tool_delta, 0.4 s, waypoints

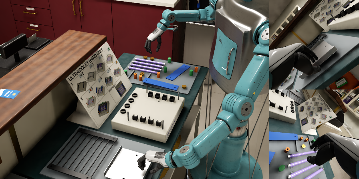R 98 916 1776, 0 100 0, -92 0 -39, 29, tips 15 24 124, 24 69 125, 6 69 125. L 35 1031 938, -32 94 13, 86 35 -36, 24, tips 15 -27 124, 24 -67 126, 6 -66 126. Base. Camera 1070, -1 56 83, 100 2 0

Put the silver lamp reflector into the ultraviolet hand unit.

R500500500500500500501t500499500i500500500m500500500 L500500500500500500483t500491500i500510500m500510500 B500500500
